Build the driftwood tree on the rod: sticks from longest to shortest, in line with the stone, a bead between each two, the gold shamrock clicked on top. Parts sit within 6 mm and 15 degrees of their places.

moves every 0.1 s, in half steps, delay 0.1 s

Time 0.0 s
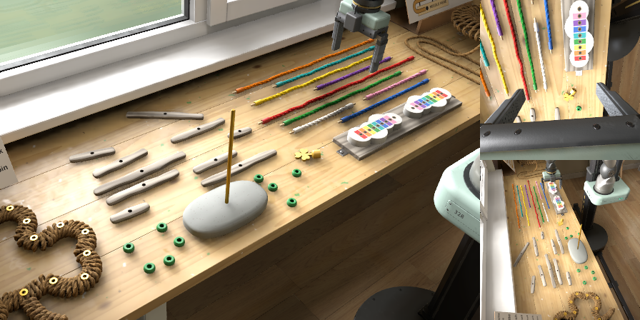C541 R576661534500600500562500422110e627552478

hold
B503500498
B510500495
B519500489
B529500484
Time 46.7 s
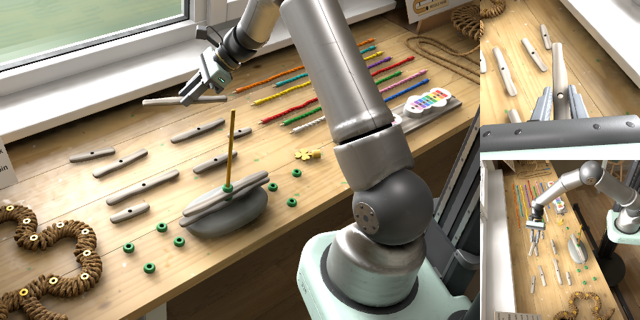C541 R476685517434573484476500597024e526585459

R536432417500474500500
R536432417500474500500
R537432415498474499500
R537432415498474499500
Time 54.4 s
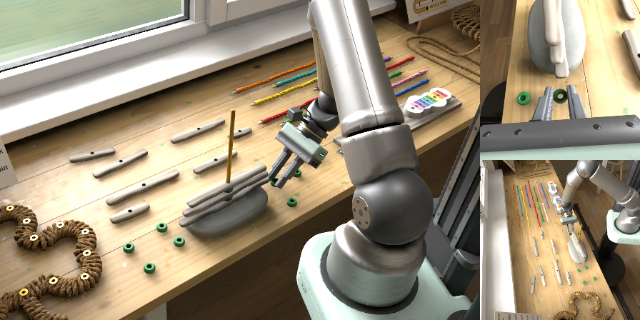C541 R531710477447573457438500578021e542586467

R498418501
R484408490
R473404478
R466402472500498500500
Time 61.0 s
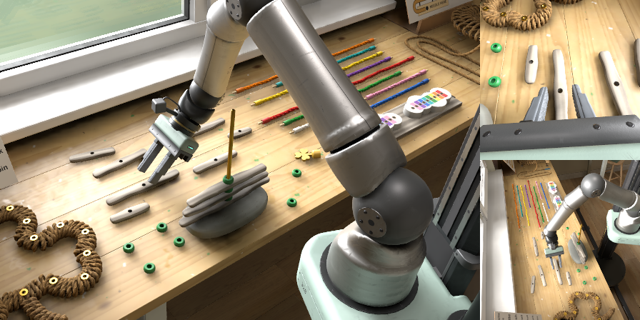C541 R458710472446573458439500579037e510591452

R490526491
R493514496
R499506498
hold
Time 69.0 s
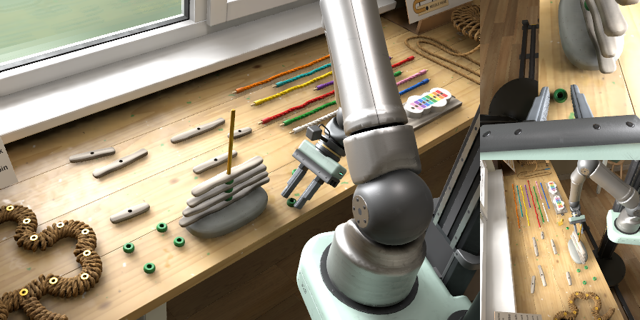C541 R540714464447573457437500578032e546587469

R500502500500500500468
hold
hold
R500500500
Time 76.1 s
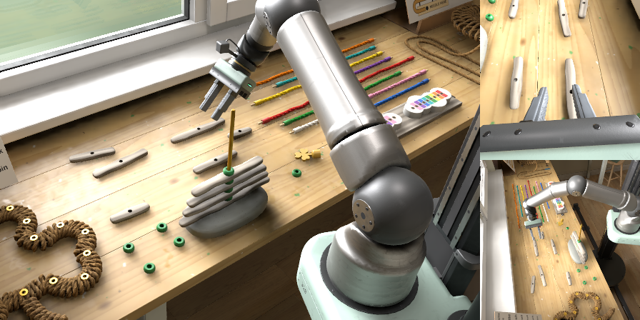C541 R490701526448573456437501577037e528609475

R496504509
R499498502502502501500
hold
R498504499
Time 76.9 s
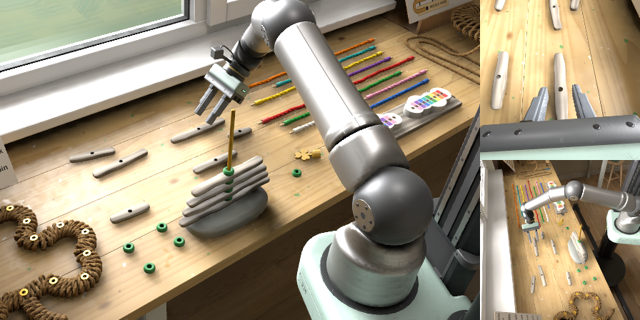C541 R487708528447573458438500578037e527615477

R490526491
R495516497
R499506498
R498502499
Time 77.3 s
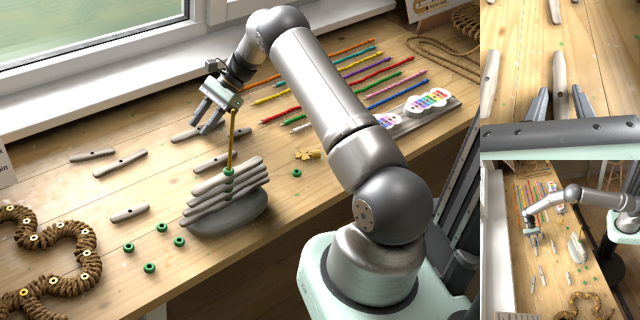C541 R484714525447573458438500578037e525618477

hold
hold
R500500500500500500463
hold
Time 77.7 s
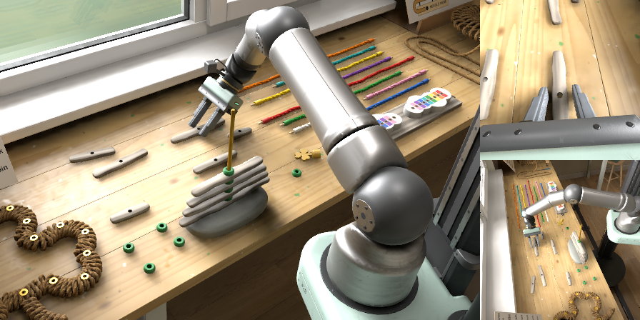C541 R484714525447573458438500578037e525618477

hold
hold
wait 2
R509480506
R518458509
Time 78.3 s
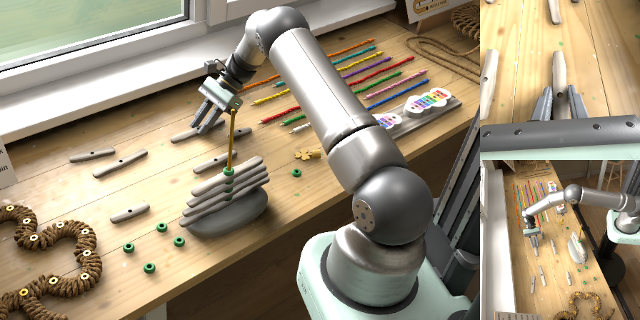C541 R484714525447573458438500578024e525619477

R521438489
R520426462
R519418443
R519416435
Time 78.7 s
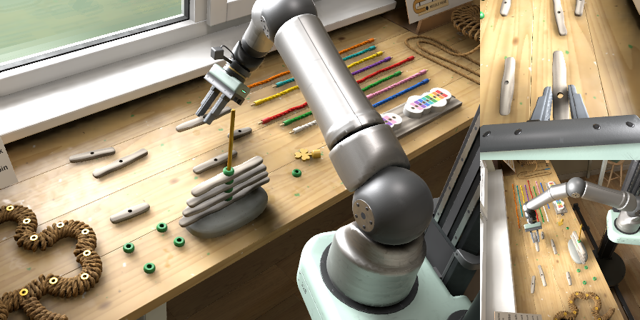C541 R489700521447573458438500578024e527601471

R517418428
R516420424498498499500
R514422423
R514422423498496499500
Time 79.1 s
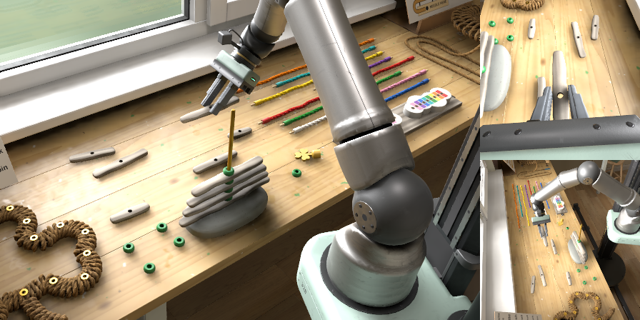C541 R492684507447573458438500578024e529585461

R515422421
R515422421
R515424421500496500500
R515424421
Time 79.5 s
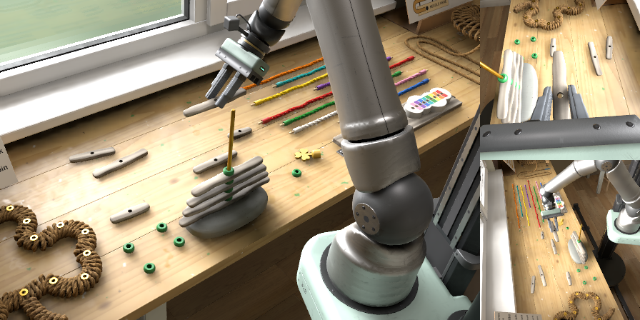C541 R495665488447573457437500577024e536564440

R513424419498498499500
R513426421
R512432431
R511442441
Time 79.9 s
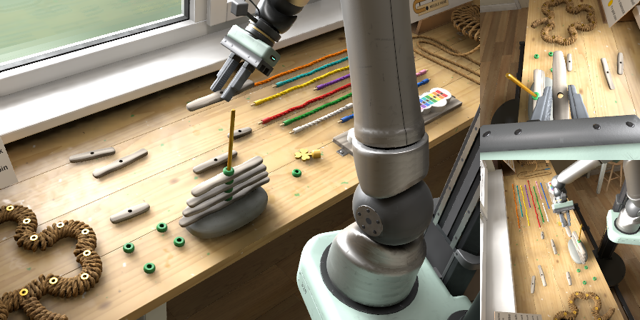C541 R498648471448573457436500577024e546553421

R505466466
R501490490
hold
R500500500
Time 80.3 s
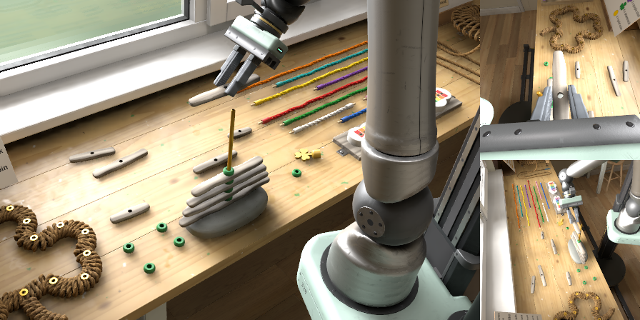C541 R499643465448573456436500577024e550551416

R501500496
R510500478
R517500459
R520502456
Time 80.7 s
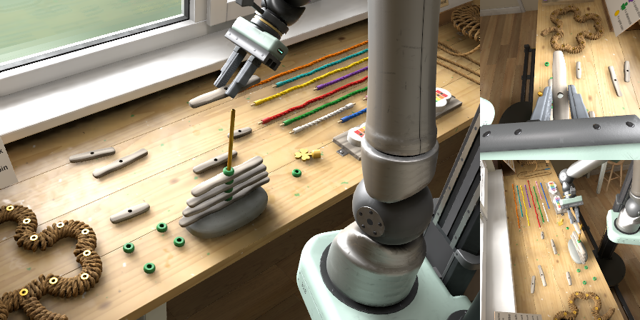C541 R500643463448573456436500577024e551551415

R515506467
R509506482
R504508493
R501510498
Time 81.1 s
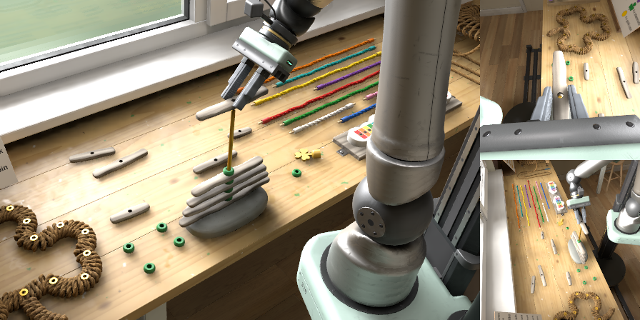C541 R503643455448573456436500577024e556549410

R500514500
R500524500
R500536500
R500550500
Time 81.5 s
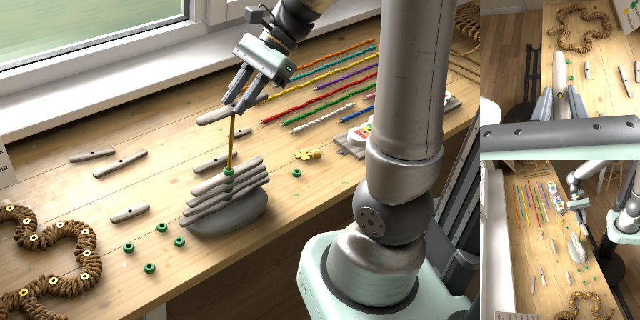C541 R503647455448573456436500576024e554550411

R499562502
R500576500
R500582500
R500584500
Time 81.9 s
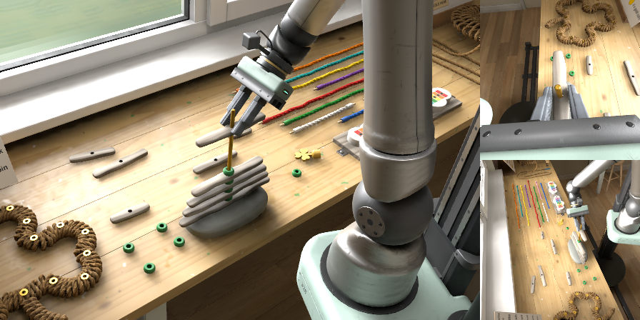C541 R503661455448573456436500576024e547553420

R500580500
R502566501
R502548501
R500528500
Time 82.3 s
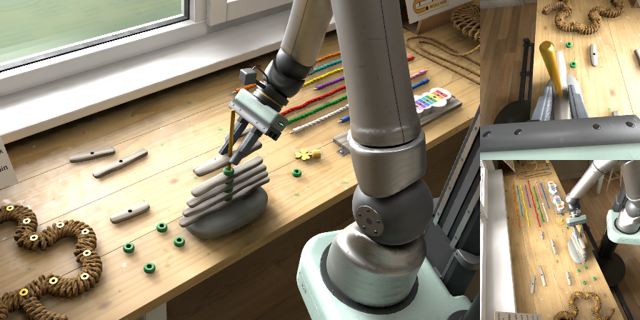C541 R503678455448573456436500576024e538559431

R500512500500500500513
R500504500
hold
hold
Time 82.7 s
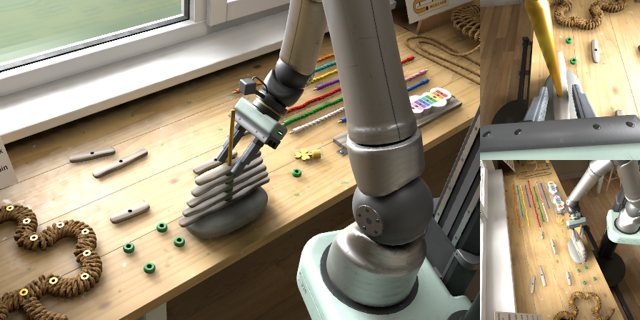C541 R503682455448573456436500576037e536561434

hold
hold
R512484509
R521470522500498500500
R520464534500484500500
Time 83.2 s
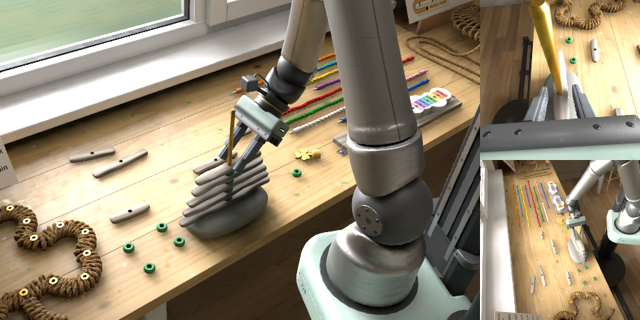C541 R505679456448573456436500576037e537561434

R507468543500470500495
R486480546500464500500
R467492541500462500500
R446512523500462500500
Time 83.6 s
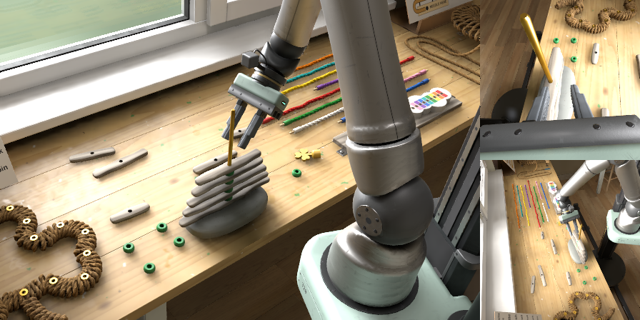C541 R505674466459573446420500560032e536562437

R435530502500462500500
R429546479500462500500
R427556464500462500500
R428562452500462500500
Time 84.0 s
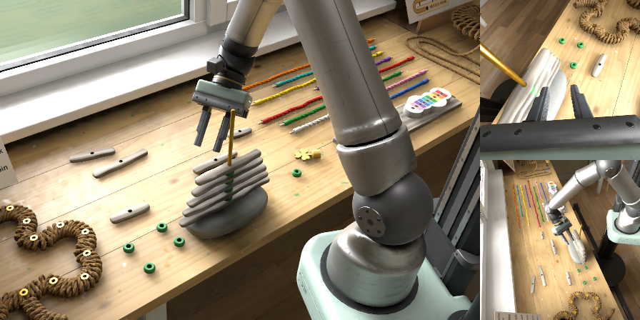C541 R490681465477573436406500534032e524571443

R435566448500462500500
R444566446502462501500
R448562445501462502500
R457554451499462502500
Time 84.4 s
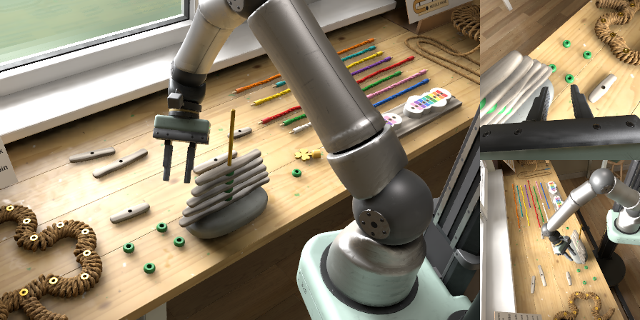C541 R477695453497573432400500505032e510582443

R468544463500466500500
R485524479500480500500
hold
R500500500
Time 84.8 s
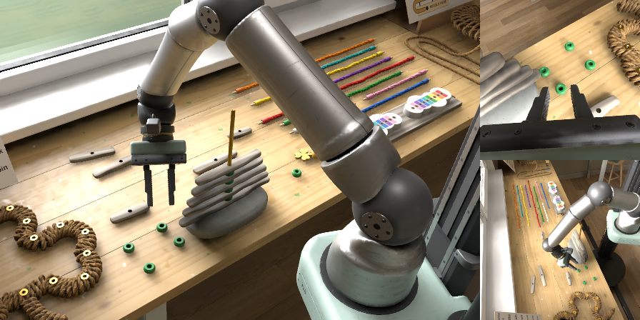C541 R471703446510573432401500485032e501590441

hold
hold
hold
R503522488
R504544476
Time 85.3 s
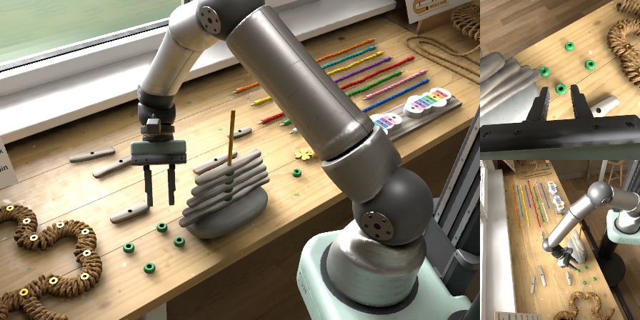C541 R471703446510573432401500485032e501590441

R503548474
R503538480
R504524486
R502512492
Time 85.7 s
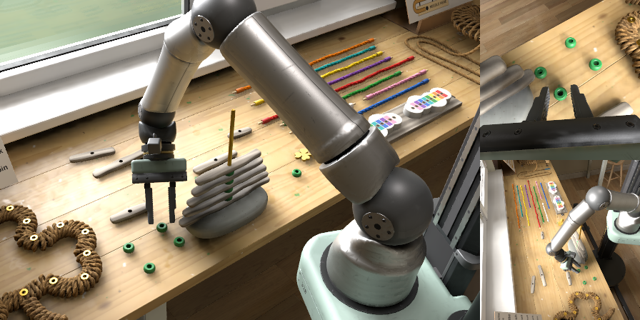C541 R472712442510573432401500485032e498595442

R501506496
R501504498
hold
R500500500500500500468
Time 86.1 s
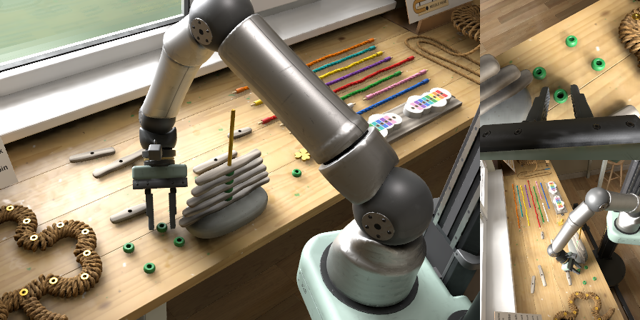C541 R472714440510573432401500485032e497596442

hold
hold
hold
hold
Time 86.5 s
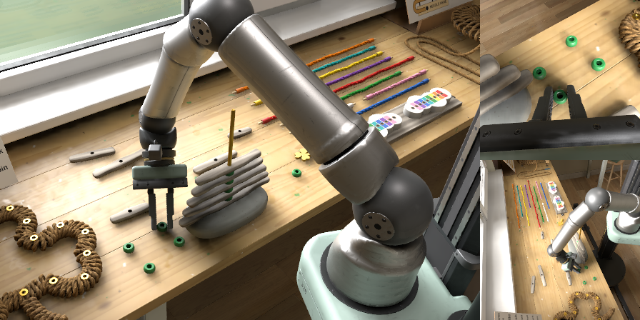C541 R472714440510573432401500485021e497596442

hold
R497482510
R498458522500502500500
R505436535502516501500
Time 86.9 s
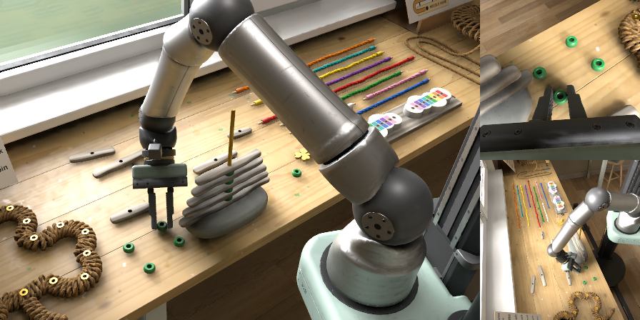C541 R472713441510573432401500485021e498595442

R514422541500530500500
R524412543500536500500
R528408543500536500500
R532406542500538500500
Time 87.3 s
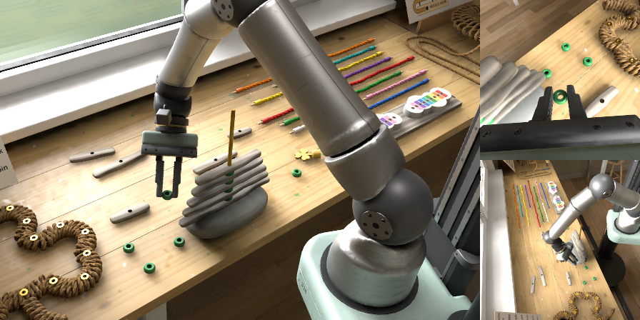C541 R474696450497573432400500504021e508583442

R537406541498538499500
R538406537498538499500
R538408535498538499500
R541406532500538500500
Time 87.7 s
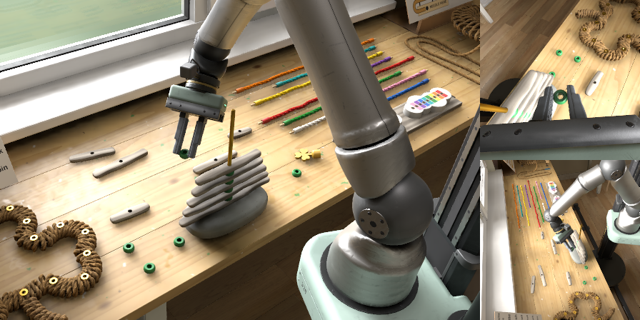C541 R482675458478573436406500533021e522569437

R542406528500538500500
R544408520500536500500
R544414514498536499500
R540428504498538499500
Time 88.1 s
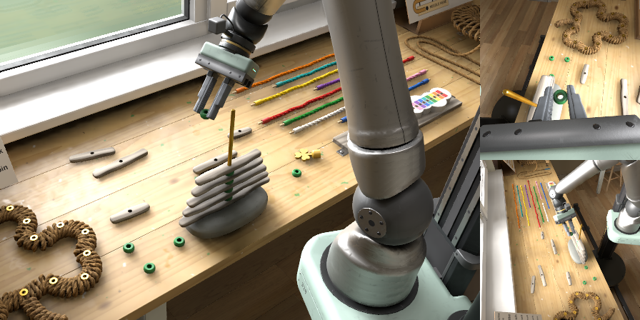C541 R492655464460573445419500559021e537558427

R536446497500534500500
R521470497500520500500
R506490500500508500500
hold
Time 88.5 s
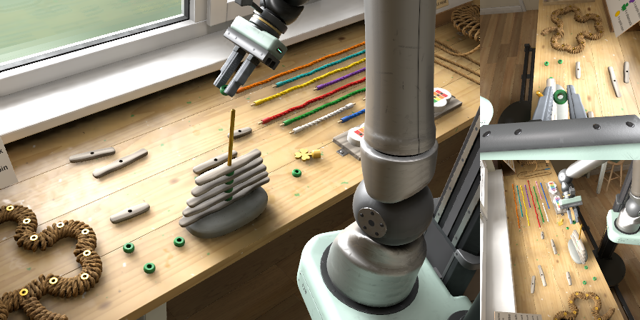C541 R499642464448573456435500576021e549551417

hold
R508502477
R516504457
R519502453
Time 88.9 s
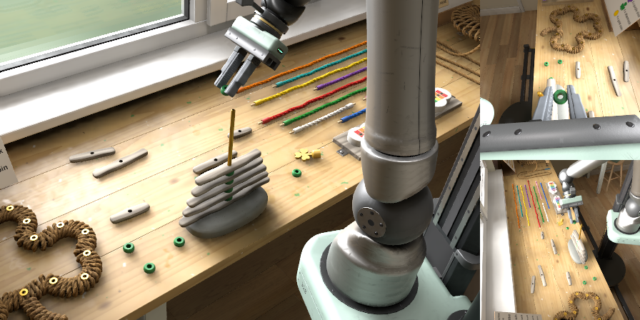C541 R500643463448573456436500577021e551551415

R513504466
R508506479
R504508491
R501510498
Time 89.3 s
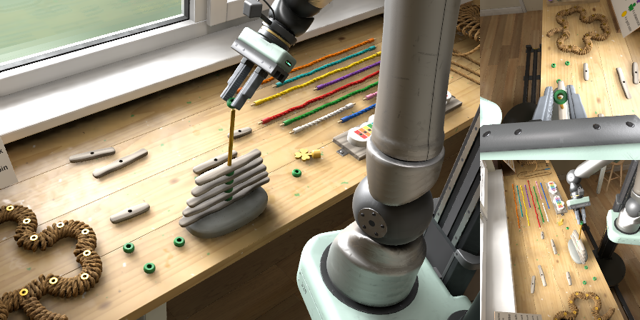C541 R503644455448573456436500577021e555549409

R500514500
R500522500
R500532500
R499546502
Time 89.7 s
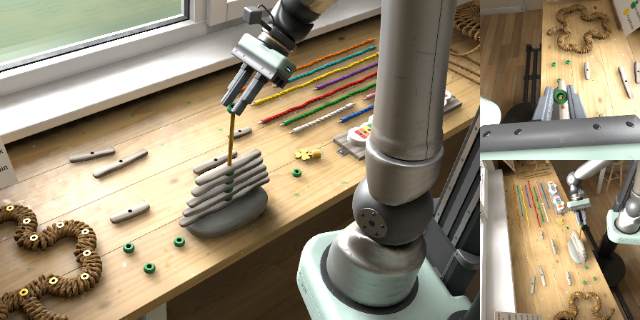C541 R503647455448573456436500576021e554550411

R500560500
R500570500
R500574500
R500578500
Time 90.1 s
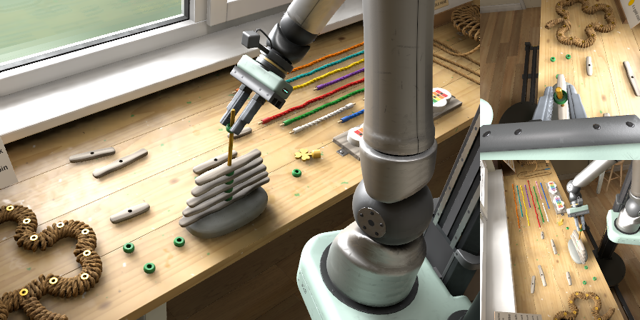C541 R503659455448573456436500576021e547552418

R500574500
R500560500
R500544500
R500524500
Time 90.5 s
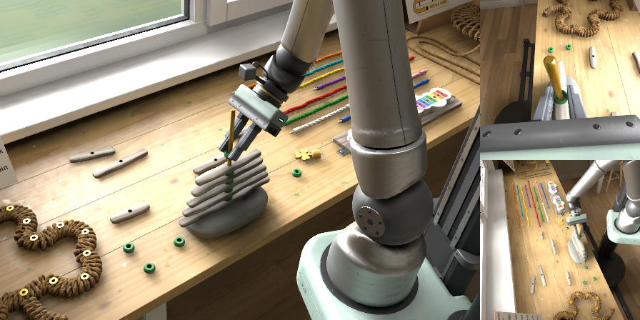C541 R503675455448573456436500577021e539558429

R500512500500500500511
hold
hold
hold
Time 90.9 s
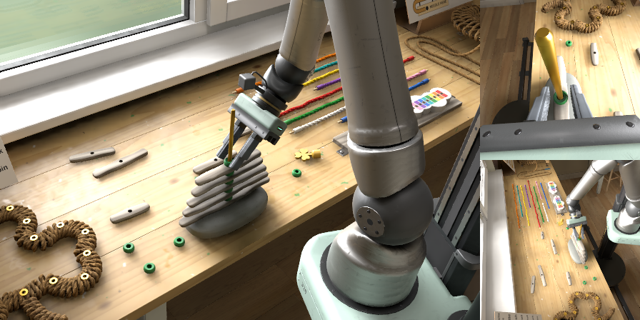C541 R503679455448573456436500576032e537560432

hold
hold
R512486509500500500505
R524472521
R530474529500498500500
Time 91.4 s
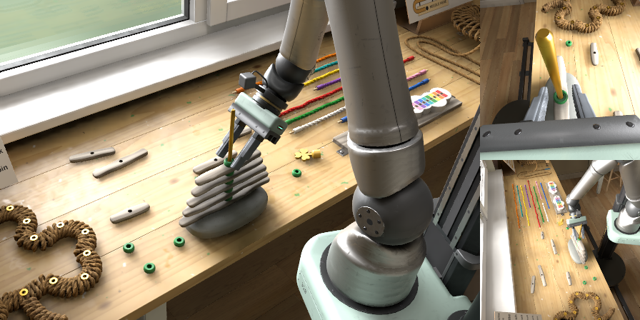C541 R505677456448573456436500577037e539559431

R526482534500496500500
R505490543500496500500
R482498551500496500500
R455508552
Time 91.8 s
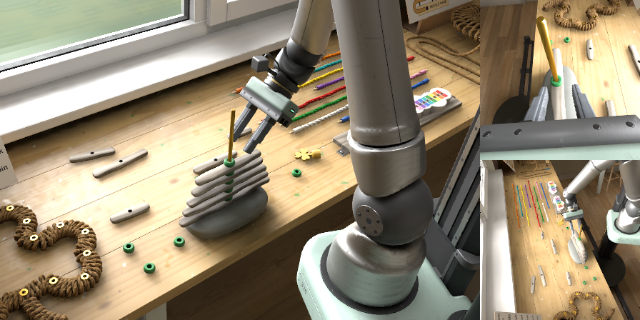C541 R508673463448573455434500575037e539560433

R437516550
R421528548
R414536545500500500500
R408542542
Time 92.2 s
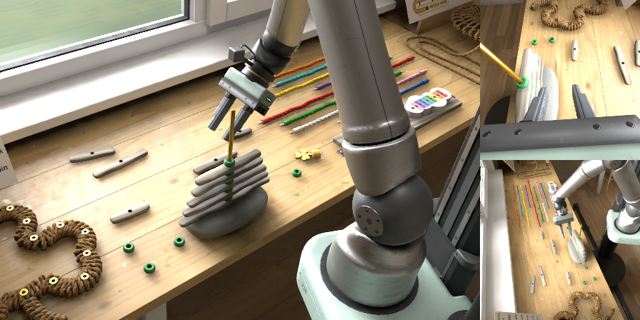C541 R496676474449573454433500574037e531567441

R407544540
R407548538
R408548534
R407550531
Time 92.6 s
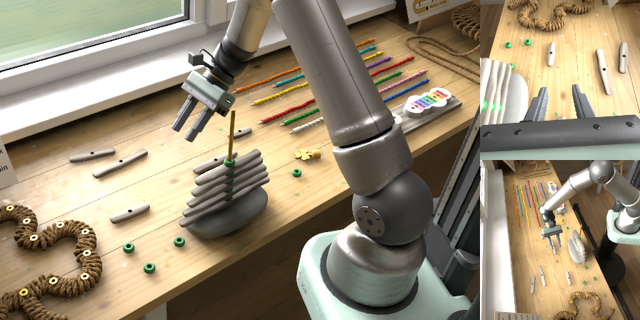C541 R476686483450573454433501574037e519579449

R409550530
R416548530
R423544525502500501500
R435536520
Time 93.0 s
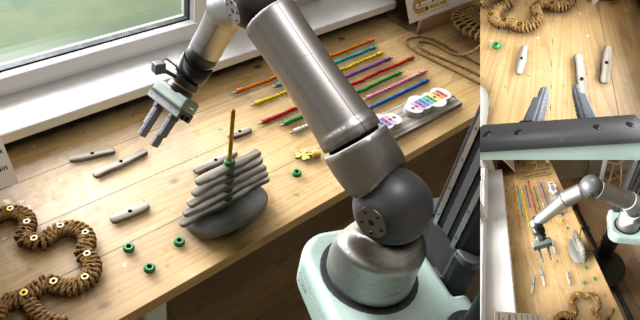C541 R456697490450573454433501574037e510594455

R450528516
R473516509
hold
hold
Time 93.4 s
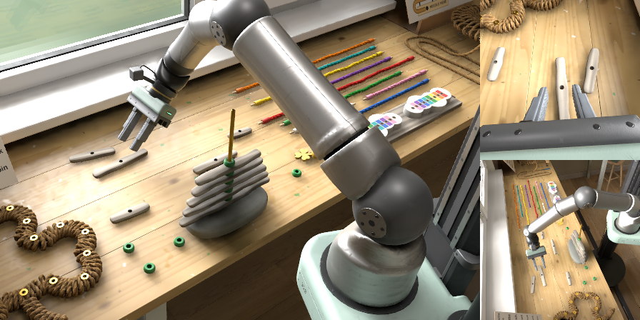C541 R445703494450573454432500574037e505603457

hold
R489524493
R481546485
R480548482
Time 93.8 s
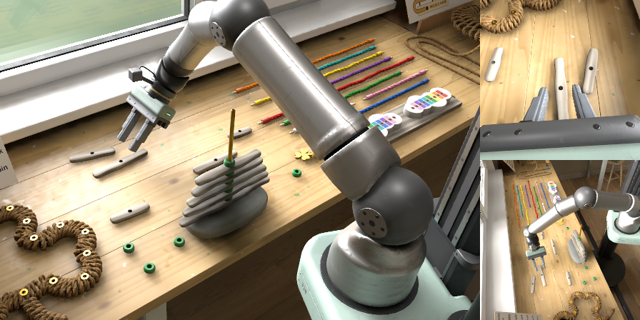C541 R444705493450573454433500574037e504605457

R485536486
R490524491
R493514494
R497506497
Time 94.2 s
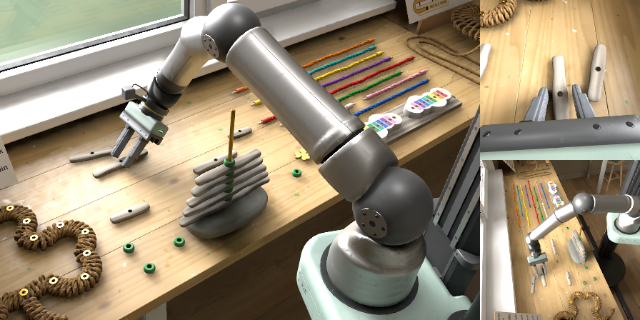C541 R441713490450573454433500574037e502610458

hold
hold
R502500501500500500463
hold
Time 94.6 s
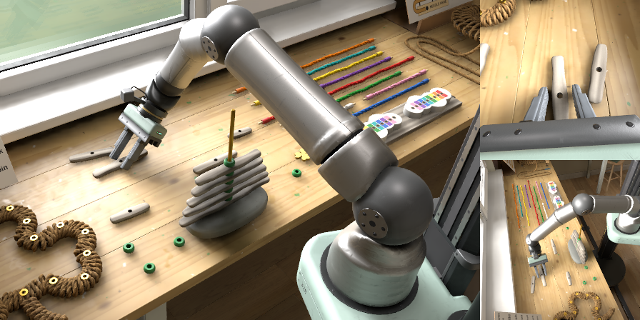C541 R440714490450573454433500574037e501610458

R500500500
hold
hold
hold
R509480506
